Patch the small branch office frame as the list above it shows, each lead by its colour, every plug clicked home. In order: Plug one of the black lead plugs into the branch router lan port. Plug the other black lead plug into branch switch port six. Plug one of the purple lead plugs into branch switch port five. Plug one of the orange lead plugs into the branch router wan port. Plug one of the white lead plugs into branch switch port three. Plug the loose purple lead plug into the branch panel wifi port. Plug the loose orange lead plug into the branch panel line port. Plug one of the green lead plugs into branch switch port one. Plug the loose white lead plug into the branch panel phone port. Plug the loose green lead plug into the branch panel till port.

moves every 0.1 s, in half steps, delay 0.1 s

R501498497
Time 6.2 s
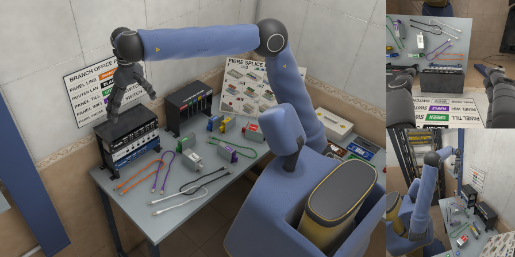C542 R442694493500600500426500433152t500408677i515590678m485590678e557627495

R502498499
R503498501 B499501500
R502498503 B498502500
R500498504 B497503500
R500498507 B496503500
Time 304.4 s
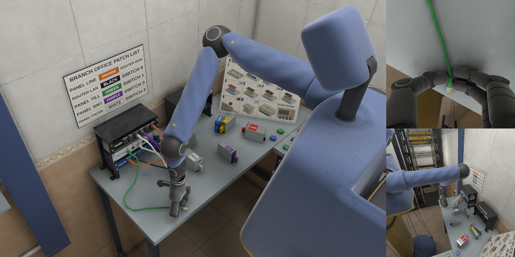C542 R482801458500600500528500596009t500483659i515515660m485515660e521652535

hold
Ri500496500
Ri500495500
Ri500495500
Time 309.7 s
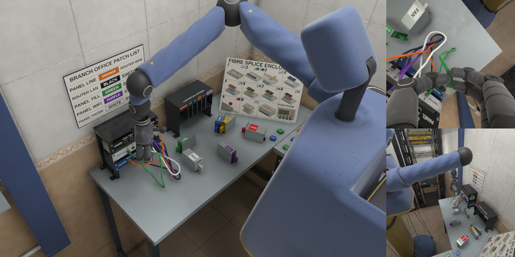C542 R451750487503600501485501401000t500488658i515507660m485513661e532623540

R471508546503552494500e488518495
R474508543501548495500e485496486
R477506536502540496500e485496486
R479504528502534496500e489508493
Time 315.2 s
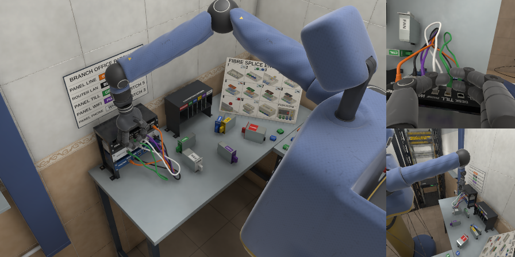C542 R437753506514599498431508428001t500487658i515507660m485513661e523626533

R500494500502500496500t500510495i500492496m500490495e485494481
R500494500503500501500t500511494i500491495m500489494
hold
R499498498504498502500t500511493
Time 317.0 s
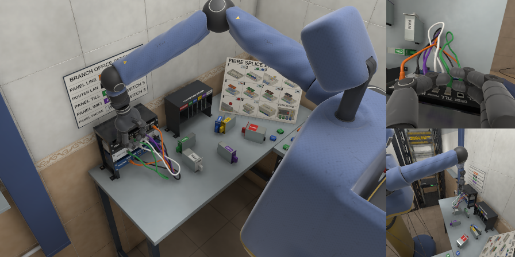C542 R437752506517598503433514427000t500488658i515507660m485513661e520623528

R500496500506498499500
R500498500
R501498497504498502500t500512493i500490495m500488494
R501498497502498503500t500508495i500493496m500491495
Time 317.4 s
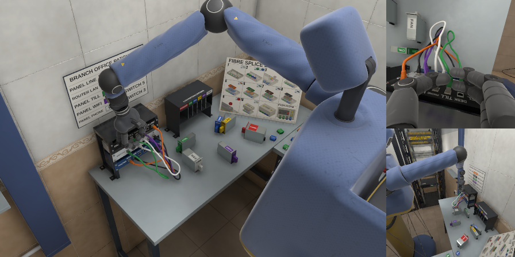C542 R437752507518598506434516427000t500488658i515507660m485513661e518622526

R500498500502498503500t500507496i500495497m500492496
R500500500503498501500
R497498499503498501500
R497498499t500509495i500493496m500491495
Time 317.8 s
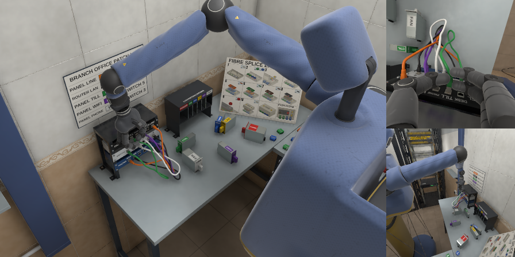C542 R437753507516598508435516426000t500487659i515507660m485513661e519622527

Rt500510494i500492495m500490494
R501498497t500512493i500491495m500488494
hold
hold
hold
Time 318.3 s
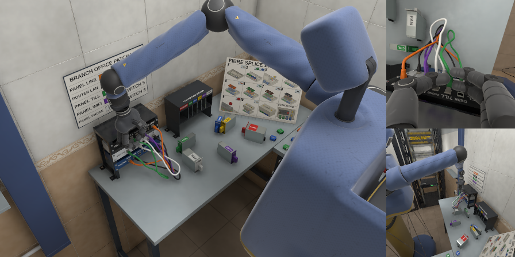C542 R437753507516598508435516426000t500488659i515507660m485513661e519621527

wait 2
Rt500508495i500493496m500491495
R499498498504498502500t500507496i500494497m500492496
R498500501507496505500
R497500502510496506500t500509495i500493496m500491495
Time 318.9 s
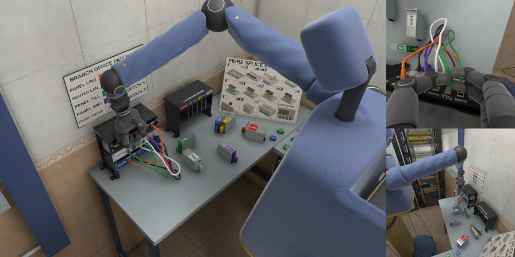C542 R437753507515598509435516425000t500487659i515507660m485513661e519621527

R493500504508496507500t500510494i500492495m500490494
R492500507507496505500t500512493i500491494m500488493
R491498508506498503500t500513492i500490494m500487493
R489498509t500514491i500489493m500486492
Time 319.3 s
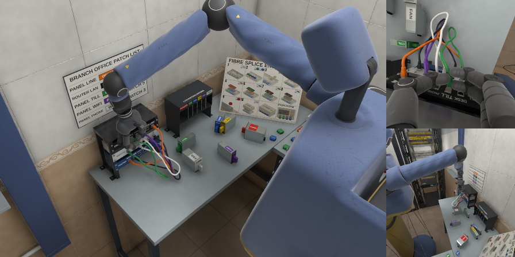C542 R437753508511598515437518425000t500487659i515507660m485513661e519620527

R487496510t500515491i500488493
R485496511501500502500
R484496512
R481496515
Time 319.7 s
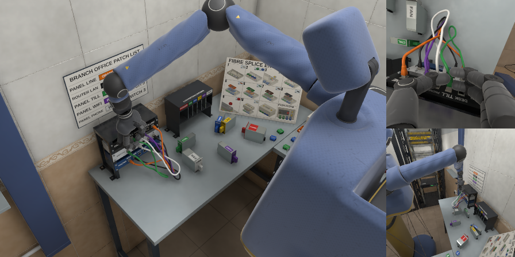C542 R436753508510598516437519425000t500488659i515507660m485513661e519620526

R481496515m500485492
R481496515
R481496515
R499498498
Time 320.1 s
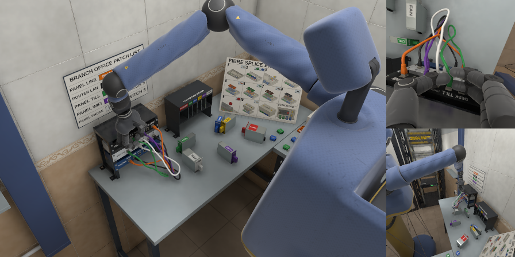C542 R436753509510598516437519425000t500488659i515507660m485513661e518621526

hold
hold
hold
hold
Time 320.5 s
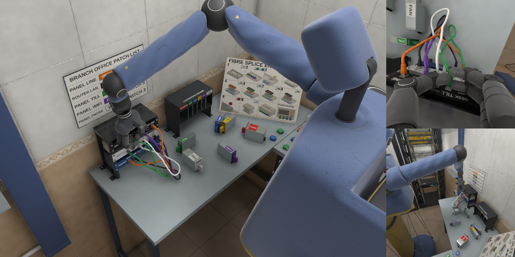C542 R435754509510598517437519425000t500488659i515507660m485513661e519620527

hold
R499496498t500514491i500489493m500486492
Rt500506495i500496496m500493495
R501496497t500496499i500507499m500502498
Rt500491501i500512500m500506499
